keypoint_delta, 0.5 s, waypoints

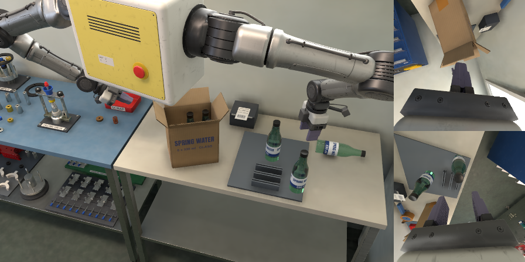R 366 865 979, -7 100 -1, 15 0 -99, 50. L -295 870 1194, 82 58 0, 31 -44 84, 0. Base. Camera 2039, -2 66 75, 100 3 0

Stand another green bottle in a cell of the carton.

R499605501500501499500501499 L500500500502498503499502496 B500500500
